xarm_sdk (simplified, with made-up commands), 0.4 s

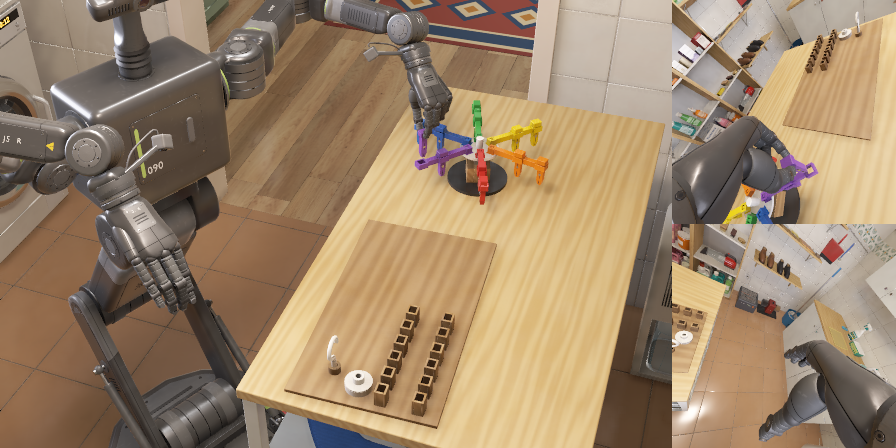R 431 -256 378, 0 0 -100, 100 0 0, 96, tips 15 -12 123, 21 106 124, 4 106 125, -13 107 122, -28 104 102. L 239 530 186, 0 -2 -100, -96 27 0, 5, tips 15 -32 124, 16 -59 126, 6 -45 63, -10 -42 56, -22 -42 51. Base. Camera 1416 -774 1352, -58 51 -63, 68 73 -3
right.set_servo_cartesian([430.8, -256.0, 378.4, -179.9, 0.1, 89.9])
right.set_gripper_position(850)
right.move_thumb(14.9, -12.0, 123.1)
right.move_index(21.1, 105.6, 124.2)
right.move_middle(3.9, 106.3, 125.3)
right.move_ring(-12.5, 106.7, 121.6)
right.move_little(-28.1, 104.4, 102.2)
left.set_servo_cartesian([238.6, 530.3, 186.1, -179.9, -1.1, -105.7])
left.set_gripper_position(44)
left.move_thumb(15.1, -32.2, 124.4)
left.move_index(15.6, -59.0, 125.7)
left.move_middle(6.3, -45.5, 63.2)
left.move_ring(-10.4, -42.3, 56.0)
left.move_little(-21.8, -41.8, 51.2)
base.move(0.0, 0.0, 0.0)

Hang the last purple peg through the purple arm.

right.set_servo_cartesian([430.5, -256.3, 378.3, -179.8, 0.1, 89.9])
left.set_servo_cartesian([236.9, 526.9, 161.0, -178.7, -0.6, -105.3])
left.set_gripper_position(0)
left.move_thumb(17.4, -46.1, 120.4)
left.move_index(17.9, -46.6, 120.6)
left.move_middle(6.3, -45.4, 63.0)
left.move_ring(-10.6, -42.5, 55.6)
left.move_little(-21.4, -41.9, 51.3)
base.move(-0.1, 0.1, 0.0)
